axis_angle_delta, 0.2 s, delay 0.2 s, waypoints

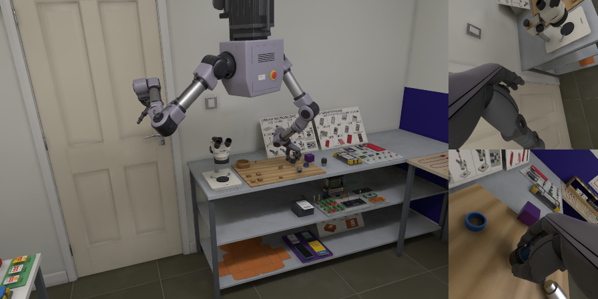R 68 -468 832, 0 1 -100, -45 -89 0, 29, tips 15 25 124, 22 68 126, 5 69 125, -11 40 60, -27 38 55. L 451 359 1212, 34 25 -90, -12 97 23, 96, tips 15 12 123, 26 -106 124, 5 -106 125, -16 -106 122, -40 -102 103. Base. Camera -1098 1268 1639, 68 -65 -33, -70 -71 -5

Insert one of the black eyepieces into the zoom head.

right position: 0.0 0.0 2.5; rotation: 0.86 0.08 0.50 0.2; gripper: 1.4; thumb: 0.3 2.8 -0.9; index: -0.1 -1.5 -0.4; middle: 0.0 -1.3 -0.5; ring: 0.0 0.1 -0.3; little: 0.0 0.1 -0.2
left position: 0.0 0.0 -0.1; rotation: -0.31 0.57 0.76 0.3; gripper: 9.6; thumb: 0.0 0.0 0.0; index: 0.0 -0.1 0.0; middle: 0.0 0.0 0.0; ring: 0.0 0.0 0.0; little: 0.0 0.0 0.0
base: 0.0 0.0 0.0
